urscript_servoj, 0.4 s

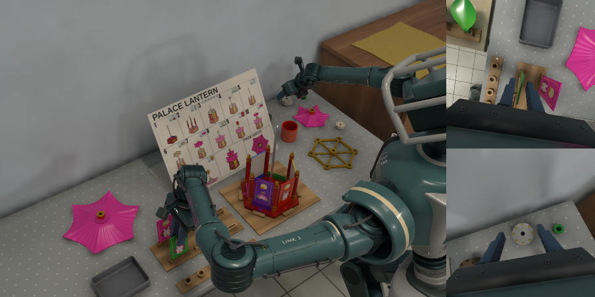R joints 81 33 -99 52 -114 47 -133, 715 -338 41, 56 -15 -81, -26 -97 -1, 66. L joints 101 70 -109 100 79 -87 -68, 447 438 104, 4 25 -97, 99 -15 0, 23. Torso joints 323. Base. Camera -202 918 1175, 52 -52 -68, -69 -72 2
servoj([1.4164, 0.5780, -1.7200, 0.9013, -1.9812, 0.8197, -2.3189]) # right
rq_move(101) # right
servoj([1.7711, 1.2265, -1.9027, 1.7508, 1.3772, -1.5114, -1.1875]) # left
rq_move(202) # left
set_torso([0.323])
set_base([0.000, 0.000, 0.0000])

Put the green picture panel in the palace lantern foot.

rq_move(255) # left
